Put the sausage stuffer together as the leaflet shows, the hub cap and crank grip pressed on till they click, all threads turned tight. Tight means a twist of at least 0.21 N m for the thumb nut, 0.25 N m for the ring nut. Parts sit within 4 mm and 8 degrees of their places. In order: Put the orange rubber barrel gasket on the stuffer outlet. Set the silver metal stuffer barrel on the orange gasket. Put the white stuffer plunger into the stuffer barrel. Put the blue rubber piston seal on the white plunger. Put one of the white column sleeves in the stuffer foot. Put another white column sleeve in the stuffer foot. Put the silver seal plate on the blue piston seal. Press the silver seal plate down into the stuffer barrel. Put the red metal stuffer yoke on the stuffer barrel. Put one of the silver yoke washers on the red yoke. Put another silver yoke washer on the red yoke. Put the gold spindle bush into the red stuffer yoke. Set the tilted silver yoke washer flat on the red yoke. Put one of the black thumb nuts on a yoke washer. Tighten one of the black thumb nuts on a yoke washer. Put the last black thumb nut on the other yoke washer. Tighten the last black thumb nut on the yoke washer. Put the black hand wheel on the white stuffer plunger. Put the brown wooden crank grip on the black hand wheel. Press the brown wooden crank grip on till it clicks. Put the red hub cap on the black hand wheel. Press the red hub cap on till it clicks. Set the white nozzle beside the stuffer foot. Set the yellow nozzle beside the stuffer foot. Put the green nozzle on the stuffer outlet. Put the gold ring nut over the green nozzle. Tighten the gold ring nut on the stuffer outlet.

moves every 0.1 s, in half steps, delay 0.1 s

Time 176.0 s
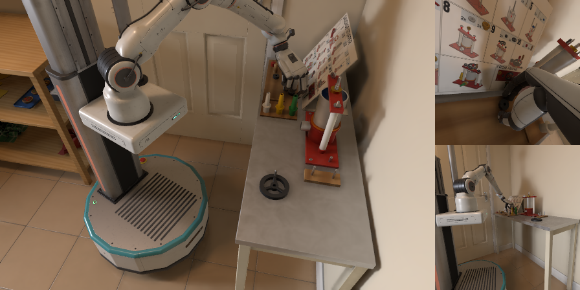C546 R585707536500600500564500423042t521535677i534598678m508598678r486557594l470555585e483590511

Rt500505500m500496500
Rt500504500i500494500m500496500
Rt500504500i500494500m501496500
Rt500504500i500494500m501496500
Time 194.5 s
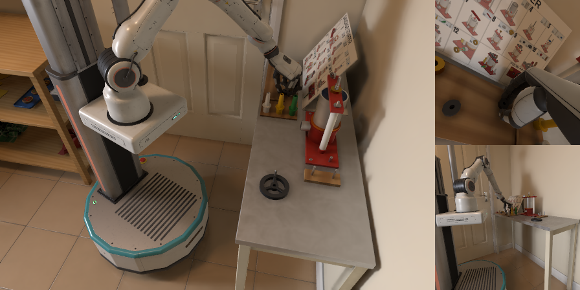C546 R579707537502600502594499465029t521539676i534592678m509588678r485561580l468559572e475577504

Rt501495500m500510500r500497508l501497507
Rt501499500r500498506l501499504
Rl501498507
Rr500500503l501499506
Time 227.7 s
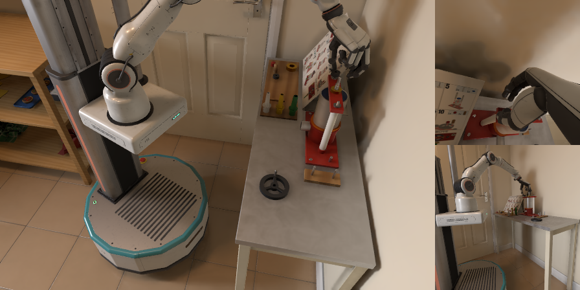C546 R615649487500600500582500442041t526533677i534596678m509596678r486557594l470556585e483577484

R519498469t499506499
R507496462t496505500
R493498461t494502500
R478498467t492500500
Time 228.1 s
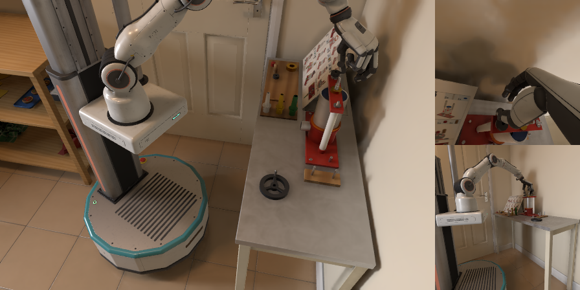C546 R618649481500600500581500442034t529541676i534596678m509596678r486557594l470556585e485579482

R467498477t492497500
R462498490t493494501
R461498505t494491502
R465498518t497491502
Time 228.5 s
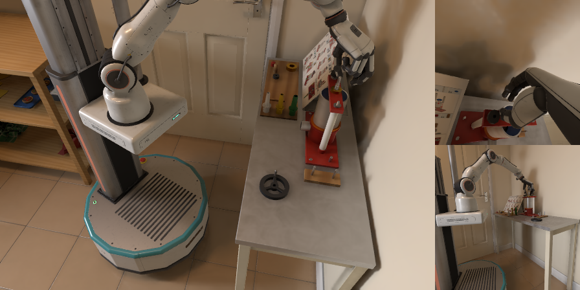C546 R611649477501600500582499442035t518540676i534596678m509596678r486557594l470556585e478572480

R475500529t500493501
R488498534t503495501
R503498535t503498500
R516498528t504500500
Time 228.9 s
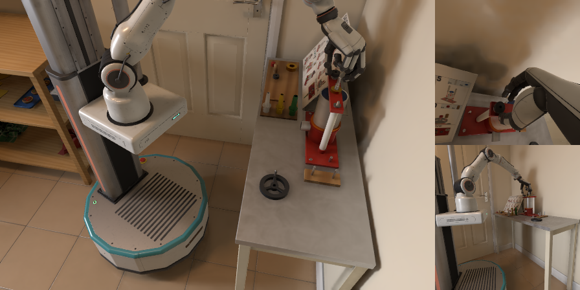C546 R608649483501600500582499442042t517533677i534596678m509596678r486557594l470556585e476570481

R525500520t504502499
R532498508t504504499
R532496495t504507499
R527496478t503509499
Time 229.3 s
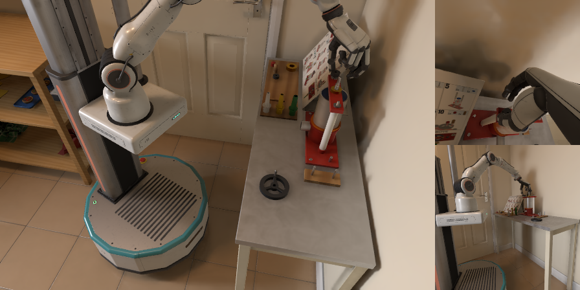C546 R615650487500600500582500442045t523530677i534596678m509596678r486557594l470556585e483577484

R520496468t501510499
R508498461t498509499
R492498458t495506499
R477496464t493502499
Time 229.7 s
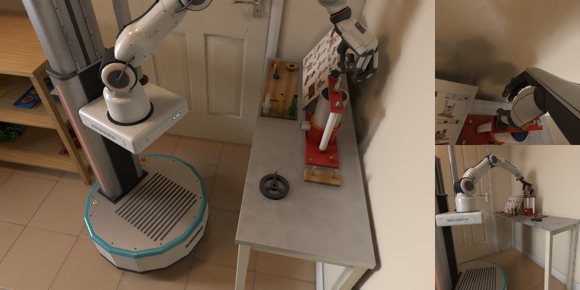C546 R618650480500600500581500442033t527542676i534596678m509596678r486557594l470556585e485579481

R466496476t492498500
R462498490t494495501
R460500502t495492502
R466498517t498492502
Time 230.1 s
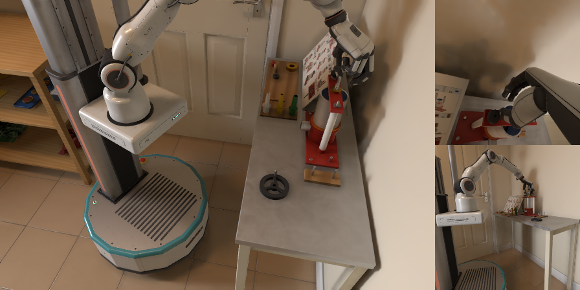C546 R611649477501600500582499442031t518544675i534596678m509596678r486557594l470556585e478572480

R472500529t501491502
R488498534t502494501
R502498537t504495501
R516498531t506498500
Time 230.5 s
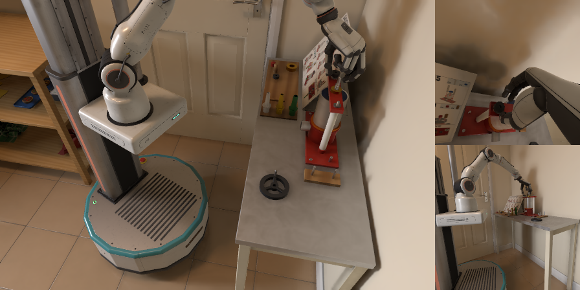C546 R609650484501600500582499442042t516533677i534596678m509596678r486557594l470556585e476571482

R525498523t507501500
R532498508
R533498493t503505499
R527498478t501506499
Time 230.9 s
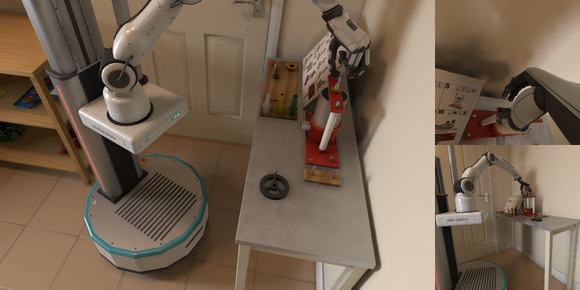C546 R614650487500600500582500442044t523531677i534596678m509596678r486557594l470556585e481576484

R519496469t499507499
R504496462t497507499
R491496460t495506499
R477498464t491502499
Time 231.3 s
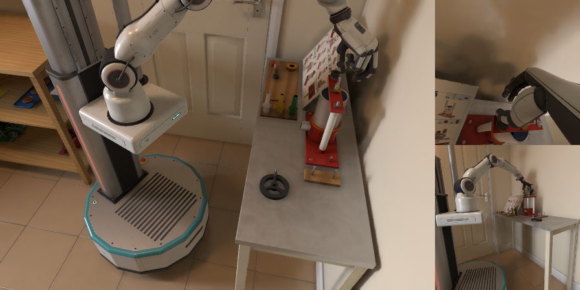C546 R618650480501600500581500442033t528542676i534596678m509596678r486557594l470556585e484578481

R467498474t491498500
R460498489t493495501
R459500503t495492502
R467498520t498492502
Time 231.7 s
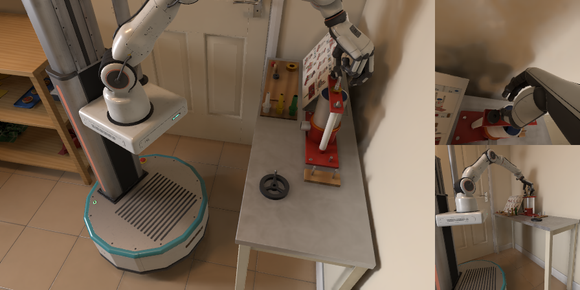C546 R611650477501600500582499442034t518541676i534596678m509596678r486557594l470556585e478572480

R476498527t501494501
R490498533t503494501
R501498534t505497500
R515498530t506499500
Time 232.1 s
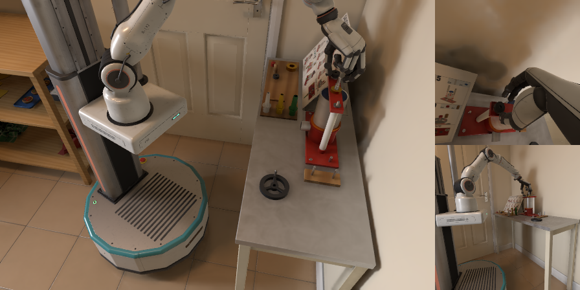C546 R609650484501600500582499442042t516533677i534596678m509596678r486557594l470556585e476571482

R525498523t506502500
R534498509t505505500
R533498493t503506500
R527498478t501507499
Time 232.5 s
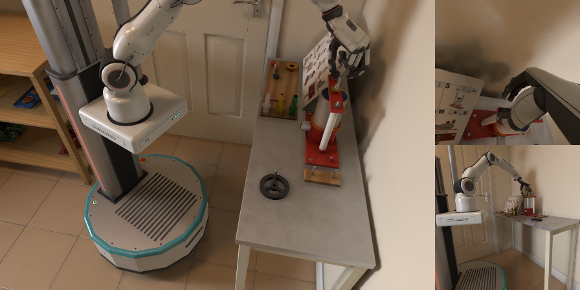C546 R615650487500600500582500442042t524533677i534596678m509596678r486557594l470556585e483577484

R518496471t499506499
R509496476t497506499
Rt495504499
R497498495t494502499
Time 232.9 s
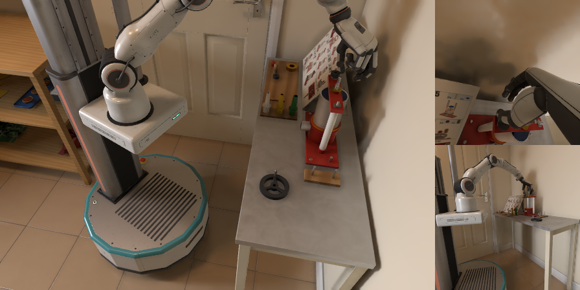C546 R618650483500600500582500442036t526539676i534596678m509596678r486557594l470556585e485580482

Rt493501500
Rt493499500
Rt493498500
R492498484t492497500
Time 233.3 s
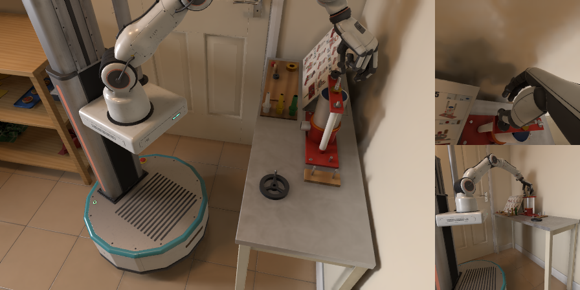C546 R619650483501600500581500442034t524541676i534596678m509596678r486557594l470556585e485580483

R489498469t492496500
R477498464
R467498474t494493501
R461500487t496492501
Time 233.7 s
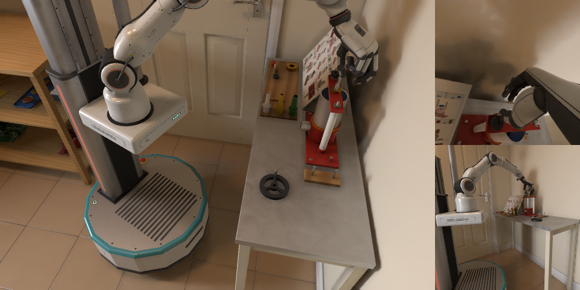C546 R615650477501600500581499442033t518542675i534596678m509596678r486557594l470556585e482576480

R459498501t498491501
R465498516t501493501
R473498525t503496501
R486498530t504499501
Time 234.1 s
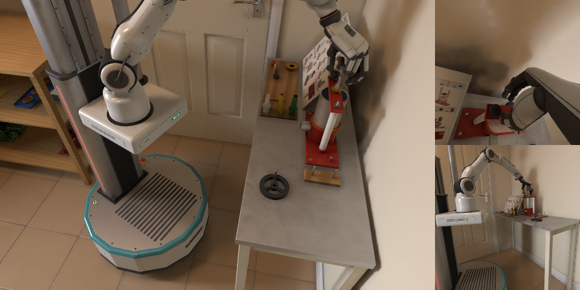C546 R609650480501600500582499442042t517533677i534596678m509596678r486557594l470556585e476571480

R498498534t504503500
R513498528t504505499
R521500519t504505499
R529498508t504506499
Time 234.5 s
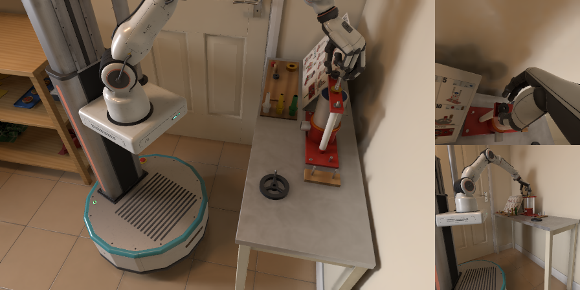C546 R611650486501600500582500442044t519531677i534596678m509596678r486557594l470556585e479573483

R534498499t504509499
R539496483t502510499
R543496468t500510499
R513496444t498508499
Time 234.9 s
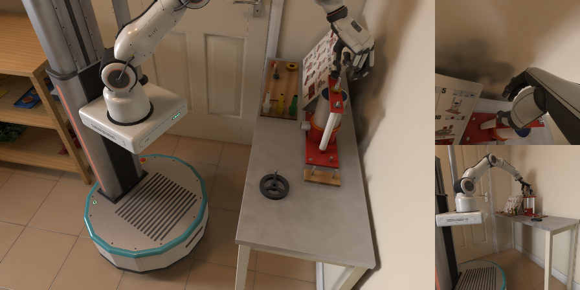C546 R618650485500600500582500442038t525537677i534596678m509596678r486557594l470556585e484579484

R470498431t498501500
R445492459t498497500
R445496508t499496500
R462498536t499497500
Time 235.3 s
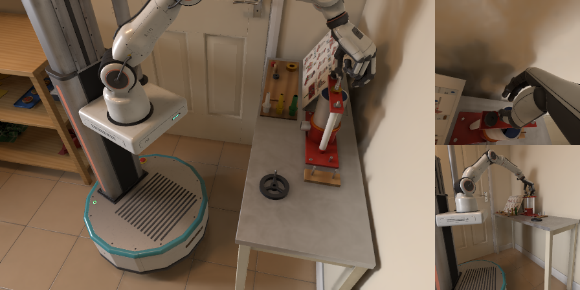C546 R611650476501600501582499442034t521540676i534596678m509596678r486557594l470556585e478572479

R476500537t501496501
R490498535t504495501
R500500536t506495501
R512500530t508498501
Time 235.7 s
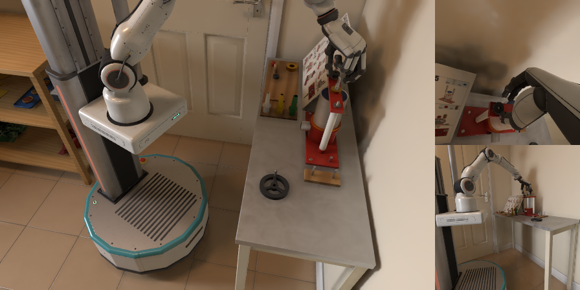C546 R609650483501600500582499443041t516534676i534596678m509596678r486557594l470556585e477571482

R521500522t509501501
R529498512t507504500
R533498503t504507499
R541496487t502509499
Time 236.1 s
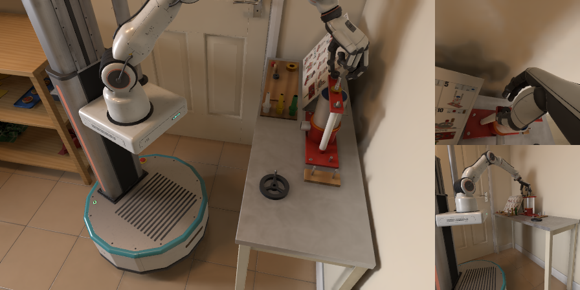C546 R614650487500600500582500442044t525531678i534596678m509596678r486557594l470556585e482576484

R545496469t499509499
R514498447t497506499
R470498435t496500499
R446492462t497498500
